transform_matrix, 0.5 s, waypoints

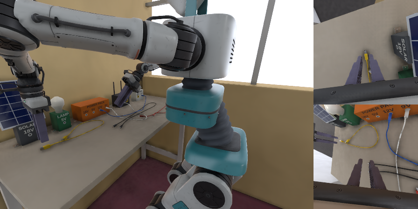R 454 22 110, 17 68 -72, 0 -73 -69, 21. L 528 364 52, 0 0 -100, 99 -16 0, 21. Base. Camera -94 585 352, 46 -84 -30, -87 -48 2
right matrix: 0.986 -0.001 0.169 0.454 -0.117 -0.728 0.676 0.022 0.122 -0.686 -0.717 0.110; gripper: 0.021
left matrix: 0.157 0.988 0.001 0.528 0.988 -0.157 0.002 0.364 0.002 0.001 -1.000 0.052; gripper: 0.021
base: 0.000 0.000 0.000

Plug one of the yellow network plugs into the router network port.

right matrix: 0.985 0.001 0.174 0.451 -0.122 -0.709 0.694 0.035 0.124 -0.705 -0.698 0.112
left matrix: 0.158 0.987 0.001 0.528 0.987 -0.158 0.005 0.367 0.005 0.001 -1.000 0.050
